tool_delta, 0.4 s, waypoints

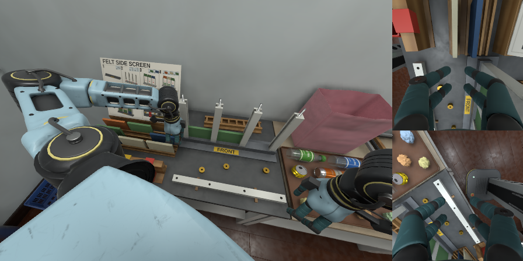R 286 423 67, 0 100 0, -65 0 -76, 42, tips 18 -29 131, 19 29 131, -19 29 131, -19 -29 131. L -88 514 353, 1 100 1, 18 -1 98, 23, tips 19 20 131, 19 -20 131, -19 -19 131, -19 20 131. Base. Head 41 52. Camera 661, 0 79 61, 100 0 0

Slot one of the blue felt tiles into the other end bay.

R500500500t500500500i500500500m500500500r500499500 L612543518502501500499t500500500i500500500m500500500r500500500 B500500500
